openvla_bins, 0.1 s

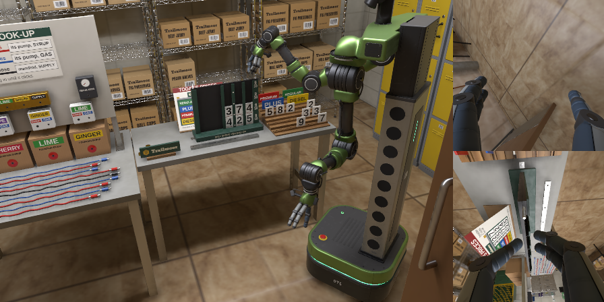R 137 -463 2125, -35 88 31, 32 43 -85, 18, tips 0 -18 146, 12 17 147, -12 17 147. L 311 312 1581, -33 94 2, 55 18 82, 126, tips 0 75 145, 12 -74 147, -12 -74 147. Base. Camera 1760, -6 -87 -49

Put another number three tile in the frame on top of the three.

149 128 133 128 128 129 37 128 128 128 128 128 128 128 128 128 128 128 128 128 128 128 255 128 128 128 128 128 128 128 128 128 128 128 128
